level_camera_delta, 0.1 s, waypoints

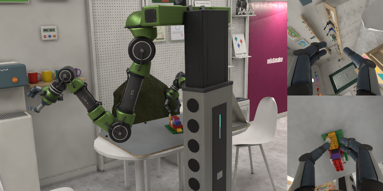R 181 570 2209, 0 100 0, 100 0 5, 24, tips 0 -21 146, 12 20 146, -12 20 146. L -536 309 1480, -86 29 42, 2 84 -54, 43, tips 0 31 145, 12 -29 146, -12 -29 146. Base. Camera 1422, -1 20 98, 100 4 0

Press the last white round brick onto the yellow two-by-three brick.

R500492500500500500500t500500499i500501500m500500500 L500500501499500499501t500500500i500500500m500500500 B500500500
